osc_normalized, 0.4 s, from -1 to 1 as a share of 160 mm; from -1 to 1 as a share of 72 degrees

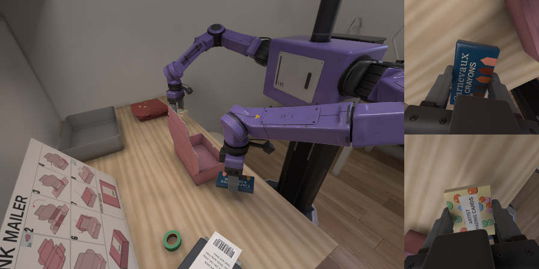R 509 -359 99, 2 0 -100, -71 -71 -1, 63. L 478 173 95, -1 2 -100, -62 -78 -1, 57. Base. Camera 707 511 550, -29 -77 -57, -92 38 -5

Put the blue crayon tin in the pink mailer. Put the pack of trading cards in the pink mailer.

[0.010, 0.382, 0.034, -0.014, 0.001, 0.430, -0.13, 0.148, -0.668, -0.011, -0.002, 0.001, 0.372, 0.00, 0.000, 0.000, 0.000]
